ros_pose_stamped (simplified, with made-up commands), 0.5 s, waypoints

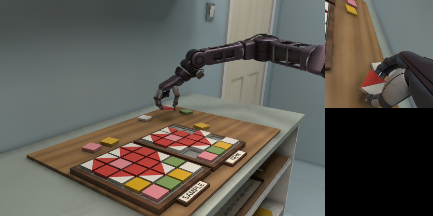R 565 -358 65, 4 0 -100, 97 25 4, 36, tips 13 14 105, 20 62 105, 5 62 105, -8 34 50, -18 33 44. Base. Camera 581 711 360, 0 -96 -27, -100 -1 4
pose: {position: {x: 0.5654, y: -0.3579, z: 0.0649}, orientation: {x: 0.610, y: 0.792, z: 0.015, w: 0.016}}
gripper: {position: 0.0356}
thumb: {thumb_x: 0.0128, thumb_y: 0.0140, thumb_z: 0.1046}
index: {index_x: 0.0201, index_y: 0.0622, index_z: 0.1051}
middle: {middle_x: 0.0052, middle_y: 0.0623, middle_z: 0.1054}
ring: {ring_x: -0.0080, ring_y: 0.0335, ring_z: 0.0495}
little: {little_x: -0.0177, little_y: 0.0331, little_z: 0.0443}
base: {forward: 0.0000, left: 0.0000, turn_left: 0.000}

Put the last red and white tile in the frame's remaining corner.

pose: {position: {x: 0.5443, y: -0.2832, z: 0.0628}, orientation: {x: 0.442, y: 0.895, z: 0.045, w: 0.024}}
gripper: {position: 0.0207}
thumb: {thumb_x: 0.0135, thumb_y: 0.0263, thumb_z: 0.1028}
index: {index_x: 0.0198, index_y: 0.0559, index_z: 0.1041}
middle: {middle_x: 0.0050, middle_y: 0.0566, middle_z: 0.1033}
ring: {ring_x: -0.0080, ring_y: 0.0340, ring_z: 0.0481}
little: {little_x: -0.0177, little_y: 0.0342, little_z: 0.0431}
base: {forward: 0.0000, left: 0.0003, turn_left: 0.000}
